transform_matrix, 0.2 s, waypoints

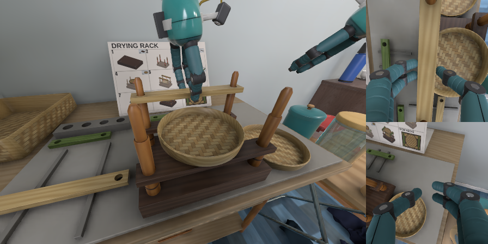R 446 -407 214, 60 22 -77, 34 -94 0, 17, tips 0 -17 145, 12 17 146, -12 16 146. L 439 -110 177, 4 -18 -98, -100 0 -4, 29, tips 0 23 145, 12 -23 147, -12 -23 147. Base. Head -16 33. Camera 194 -24 264, 81 -23 -55, -27 -96 0
right matrix: 0.723 0.344 0.599 0.446 0.263 -0.939 0.221 -0.407 0.639 -0.002 -0.770 0.214; gripper: 0.017; thumb: 0.000 -0.017 0.145; index: 0.012 0.017 0.146; middle: -0.012 0.016 0.146
left matrix: -0.004 -0.999 0.042 0.439 -0.984 -0.003 -0.179 -0.110 0.179 -0.042 -0.983 0.177; gripper: 0.029; thumb: 0.000 0.023 0.145; index: 0.012 -0.023 0.147; middle: -0.012 -0.023 0.147
base: 0.000 0.000 0.000
head: -0.272 0.579

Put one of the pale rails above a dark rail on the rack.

right matrix: 0.723 0.344 0.599 0.446 0.263 -0.939 0.221 -0.407 0.639 -0.002 -0.769 0.215; thumb: 0.000 -0.018 0.145
left gripper: 0.035; thumb: 0.000 0.026 0.145; index: 0.012 -0.027 0.147; middle: -0.012 -0.025 0.147
head: -0.268 0.576
